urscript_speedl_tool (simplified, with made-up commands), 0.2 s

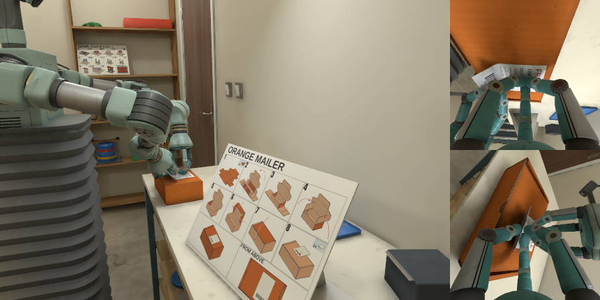R -217 349 1160, 18 61 77, 78 -57 26, 5, tips 0 -15 146, 7 2 146, -9 3 146. L -173 361 1196, 7 96 -28, 60 18 78, 0, tips 0 8 143, 6 -2 144, -5 -2 145. Base. Camera 451, 0 23 97, 100 2 0

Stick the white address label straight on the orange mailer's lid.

right: speedl(in_tool([0.000, 0.003, 0.001, 0.08, -0.01, 0.07]), a=5)
right: rq_move(204)
right: set_thumb([0.000, -0.058, 0.002])
right: set_index([0.048, 0.032, -0.001])
right: set_middle([-0.041, 0.028, -0.001])
left: speedl(in_tool([0.000, 0.000, 0.000, 0.00, 0.00, 0.00]), a=5)
left: rq_move(255)
left: set_thumb([0.000, 0.000, 0.000])
left: set_index([0.000, 0.000, 0.000])
left: set_middle([0.005, 0.001, -0.003])
set_base([0.000, 0.000, 0.00])
